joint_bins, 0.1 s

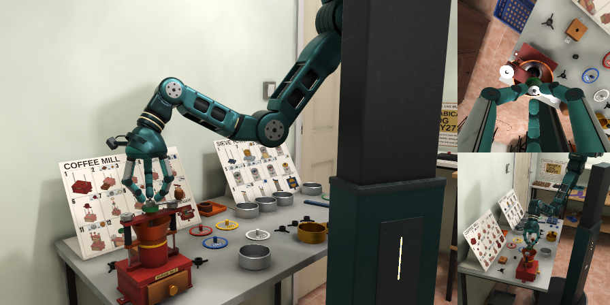R joints -89 31 87 16 -82 157, 56 516 237, 0 -1 -100, 43 -90 1, 24, tips 0 -20 151, 17 10 152, -17 10 151. Torso joints 795. Base. Camera -766 576 481, 94 -29 -18, -30 -95 -2

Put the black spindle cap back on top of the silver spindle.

131 129 135 130 120 127 46 128 127 129 128 128 128 128 128 129 128 128 128 128
